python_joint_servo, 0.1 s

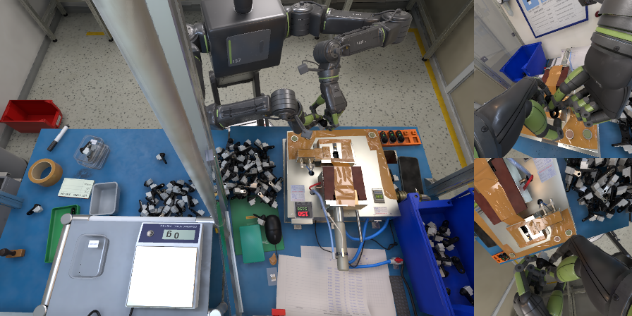R joints 85 7 -62 82 97 -87 152, 447 151 246, -20 92 -35, 8 -34 -94, 0, tips 16 37 125, 17 54 126, 6 45 65, -10 42 58, -22 41 52. L joints 108 55 -87 130 65 -85 97, 454 161 236, 18 -23 -96, -95 -28 -11, 35, tips 16 -13 110, 15 -81 111, 7 -43 74, -10 -40 66, -21 -39 59. Torso joints 446. Base. Camera 862 -201 1014, -41 7 -91, 23 97 -3
right.servo_j([1.489, 0.124, -1.086, 1.425, 1.688, -1.521, 2.647])
right.gripper.move(0.000)
right.move_thumb(0.016, 0.037, 0.125)
right.move_index(0.017, 0.054, 0.126)
right.move_middle(0.006, 0.045, 0.065)
right.move_ring(-0.010, 0.042, 0.058)
right.move_little(-0.022, 0.041, 0.052)
left.servo_j([1.883, 0.957, -1.512, 2.274, 1.138, -1.477, 1.692])
left.gripper.move(0.035)
left.move_thumb(0.016, -0.013, 0.110)
left.move_index(0.015, -0.081, 0.111)
left.move_middle(0.007, -0.043, 0.074)
left.move_ring(-0.010, -0.040, 0.066)
left.move_little(-0.021, -0.039, 0.059)
torso.move(0.446)
base.move(0.000, 0.000, 0.000)

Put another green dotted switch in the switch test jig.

right.move_thumb(0.017, 0.045, 0.122)
right.move_index(0.018, 0.047, 0.123)
right.move_little(-0.021, 0.041, 0.053)
left.servo_j([1.885, 0.957, -1.511, 2.273, 1.140, -1.478, 1.691])
left.gripper.move(0.019)
left.move_thumb(0.015, -0.017, 0.112)
left.move_index(0.016, -0.076, 0.112)
left.move_middle(0.007, -0.043, 0.071)
left.move_ring(-0.010, -0.040, 0.064)
left.move_little(-0.021, -0.039, 0.056)
